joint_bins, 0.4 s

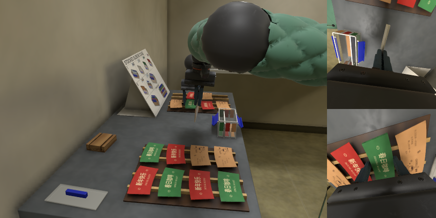R joints 90 63 -99 106 -93 82 -50, 743 -397 786, 0 0 -100, 100 6 0, 62. L joints 103 21 -101 107 96 -80 -5, 687 -86 898, 5 0 -100, 100 0 5, 3. Torso joints 527. Base. Camera 609 868 1221, 20 -91 -35, -98 -22 0

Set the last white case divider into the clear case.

128 128 128 128 128 128 128 116 132 115 134 151 136 129 166 0 129 128 128 128
